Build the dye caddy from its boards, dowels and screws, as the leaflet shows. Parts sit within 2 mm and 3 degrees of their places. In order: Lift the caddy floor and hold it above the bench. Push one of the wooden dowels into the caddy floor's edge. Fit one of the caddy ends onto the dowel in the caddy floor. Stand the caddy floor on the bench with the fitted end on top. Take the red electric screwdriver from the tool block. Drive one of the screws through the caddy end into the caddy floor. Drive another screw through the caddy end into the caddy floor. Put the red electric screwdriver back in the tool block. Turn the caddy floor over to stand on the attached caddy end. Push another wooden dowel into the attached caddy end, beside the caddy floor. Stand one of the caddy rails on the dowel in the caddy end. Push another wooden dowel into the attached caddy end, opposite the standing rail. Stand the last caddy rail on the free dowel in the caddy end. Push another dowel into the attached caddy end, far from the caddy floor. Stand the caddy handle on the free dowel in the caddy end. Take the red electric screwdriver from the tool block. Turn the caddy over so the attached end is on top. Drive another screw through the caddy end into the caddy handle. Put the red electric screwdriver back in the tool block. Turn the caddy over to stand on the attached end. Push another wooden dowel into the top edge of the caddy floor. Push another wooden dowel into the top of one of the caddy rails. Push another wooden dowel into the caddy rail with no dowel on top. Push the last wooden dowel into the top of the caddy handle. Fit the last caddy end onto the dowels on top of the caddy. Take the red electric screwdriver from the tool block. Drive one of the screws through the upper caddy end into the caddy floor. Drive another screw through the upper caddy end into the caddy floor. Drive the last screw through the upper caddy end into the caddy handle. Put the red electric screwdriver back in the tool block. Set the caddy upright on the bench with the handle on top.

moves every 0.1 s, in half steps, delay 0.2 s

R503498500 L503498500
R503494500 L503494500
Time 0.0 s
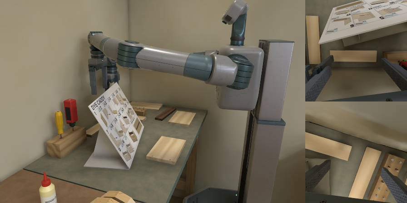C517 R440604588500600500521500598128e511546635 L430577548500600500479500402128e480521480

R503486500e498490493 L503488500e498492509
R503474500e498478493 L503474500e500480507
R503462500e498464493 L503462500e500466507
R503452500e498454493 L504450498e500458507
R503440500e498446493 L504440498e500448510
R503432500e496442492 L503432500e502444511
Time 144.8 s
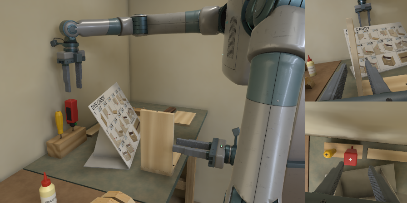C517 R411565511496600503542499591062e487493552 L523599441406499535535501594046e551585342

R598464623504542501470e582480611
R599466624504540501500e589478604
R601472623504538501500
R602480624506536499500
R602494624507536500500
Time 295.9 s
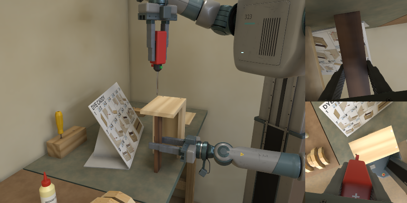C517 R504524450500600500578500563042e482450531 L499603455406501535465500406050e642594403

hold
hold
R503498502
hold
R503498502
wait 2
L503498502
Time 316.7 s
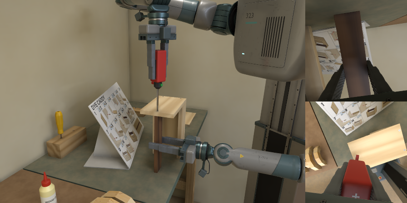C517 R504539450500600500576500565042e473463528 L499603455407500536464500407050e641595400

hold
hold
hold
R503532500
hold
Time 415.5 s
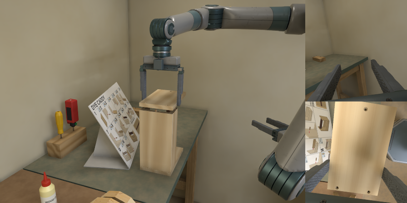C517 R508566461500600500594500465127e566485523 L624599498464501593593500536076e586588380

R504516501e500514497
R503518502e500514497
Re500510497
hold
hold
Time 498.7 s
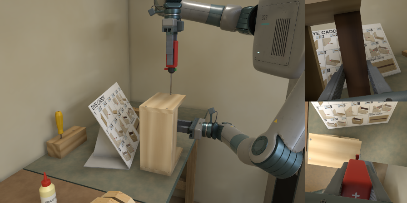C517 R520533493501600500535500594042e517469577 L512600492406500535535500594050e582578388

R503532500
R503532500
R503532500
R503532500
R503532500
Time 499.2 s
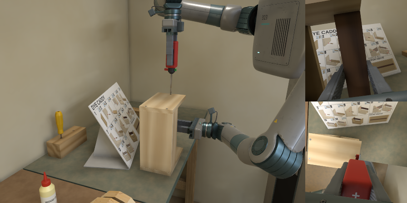C517 R520533493501600500535500594042e517469577 L512600492406500535535500594050e582578388

R503532500
R503532500
R503532500
R503534500
hold
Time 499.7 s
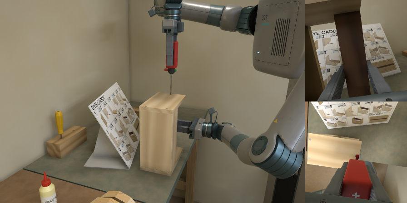C517 R520534493501600500534500594042e517469577 L512600492406500535535500594050e582578388

hold
hold
hold
R503532500
R503532500
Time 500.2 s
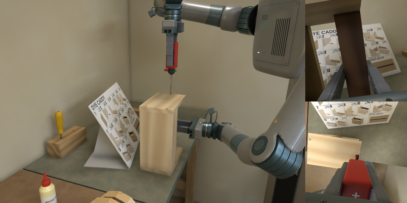C517 R520534493501600500534500594042e517469577 L512600492406500535535500594050e582578388

R503532500
R503534500
hold
hold
hold
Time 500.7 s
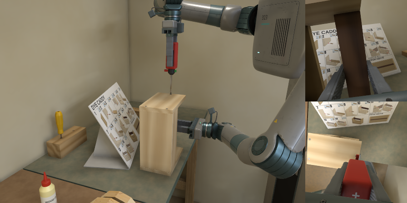C517 R520535493501600500534500594042e517470577 L512600492406500535535500594050e582578388

hold
hold
R503532500
R503532500
R503532500
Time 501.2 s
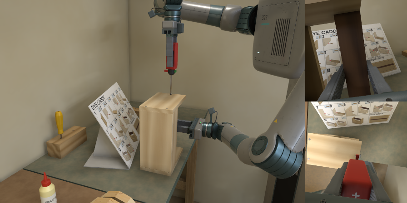C517 R520535493501600500534500594042e517470577 L512600492406500535535500594050e582578388

R503532500
R503534500
hold
hold
hold
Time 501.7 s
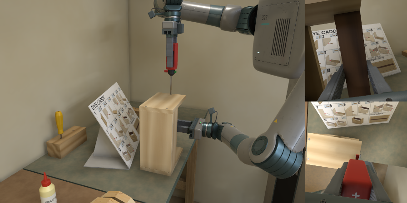C517 R520535493501600500534500594042e517470577 L512600492406500535535500594050e582578388

L503498500500500500500
hold
R503532500
R503534500
hold
hold
R503532500
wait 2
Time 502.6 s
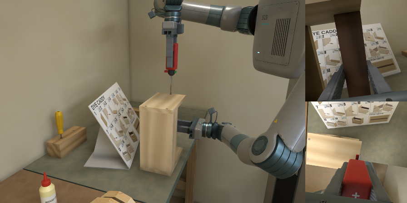C517 R520535493501600500534500594042e517470577 L513600492406500535535500594050e582578388

R503520500
R503504500
R503480500498506499500
R503458500
R506446499497504500500
R506450499
R506468499
hold
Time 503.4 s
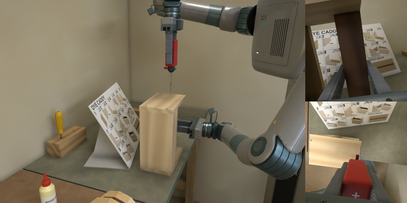C517 R519531493502600499537500593042e518468578 L512600492406500535535500594050e582578387

hold
hold
hold
hold
L506498502 B502500500
L510498503 B504501500
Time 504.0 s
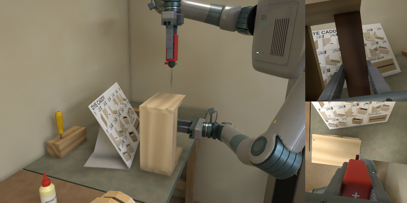C517 R520527493502600498537501593042e518466578 L512600492406500535535500594050e582578387

L515498506 B507502500
L520498507 B509502500
L524498508 B511502500
L527498510 B512503500
L529498512 B513503500
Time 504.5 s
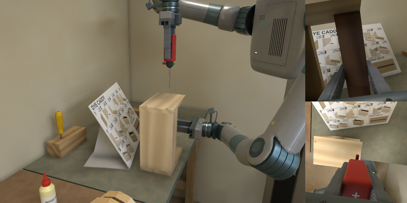C517 R517527492501600498537501593042e516466577 L512600492406500534534500594050e581579387

L532498511 B515503500
L533498512 B516503500
L535498514 B516504500
L533498512 B516504501
L533498512e507504508 B516504501
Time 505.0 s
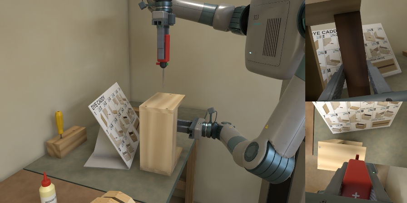C517 R510527489501600498537501593042e509466574 L512600492406500534534500594050e578581387

L533498512e504504508 B515503500
L532498511 B514503499
L530498513 B513503500
L529498512 B512503500
L523498510 B510502500
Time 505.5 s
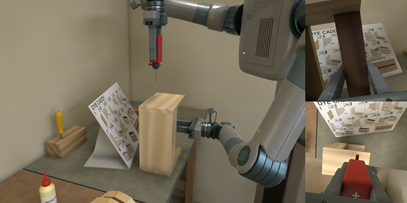C517 R502527486502600498537501593042e502466571 L512600492406500534534500594050e573584386

L520498507 B508501500
L515498506 B505501500
B503501500
L508498503
hold
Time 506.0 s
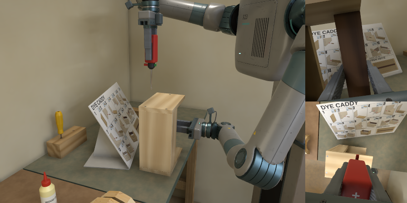C517 R498527484502600498537501593042e497466569 L512600492406500534534500594050e571585386

hold
hold
R494488501
R482480504 L506498502
R452478511
R421484518
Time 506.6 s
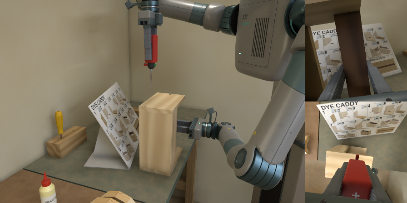C517 R498527484502600498537501593042e497466569 L512600492406500534534500594050e571585386

R387492528502498501500
R363494533 L504498501
R350496537
R347496538e491508486
R347500538502498504500
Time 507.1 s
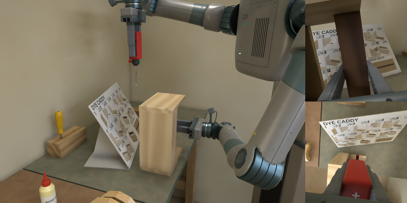C517 R479524488502600499536500593042e497468571 L512600492406500534534500594050e571585386

R348508536
R354532535
R360556533
R370580533
R378596529501498506500e470546440
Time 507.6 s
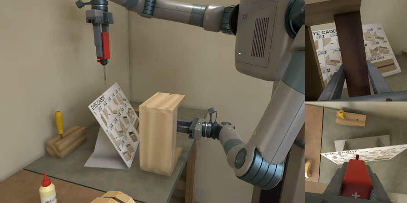C517 R445526497502600499535500594042e494471565 L512600492406500534534500594050e571585386

R390608527
R398614523
R410624520
R422630517502500504500
R443628512
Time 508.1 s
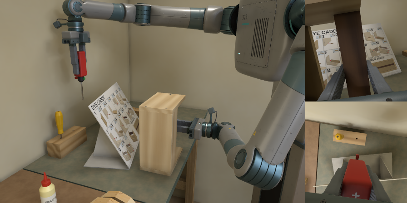C517 R418548504501600499534501594042e488482553 L512600492406500534534500594050e571586386

R464614508
R482586504
R493556500
R498526499
hold
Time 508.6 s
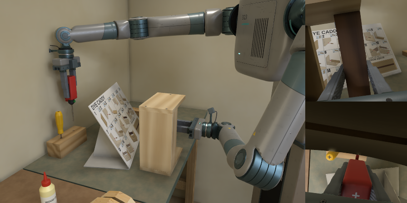C517 R406575507500600500534500594042e485497539 L512600492406500534534500594050e571586386

hold
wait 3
R507494498
R507492498
Re497494488
hold
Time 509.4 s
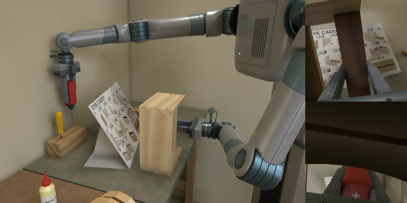C517 R405579507500600500534500594042e485500537 L512600492406500534534500594050e571586386

hold
hold
hold
R506508499
R506520499
R506530499
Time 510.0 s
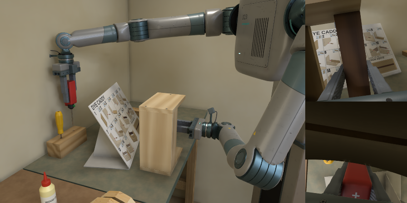C517 R405578507500600500534500594042e485499537 L512600492406500534534500594050e571585386

R503528500
R503530500
R504532498
R504544498
R504552498
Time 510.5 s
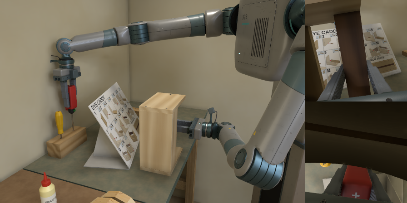C517 R405585507500600500534500594042e485502536 L512600492406500534534500594050e571585386

R506558499
R504550498
R504540498
R506526499
R506514499
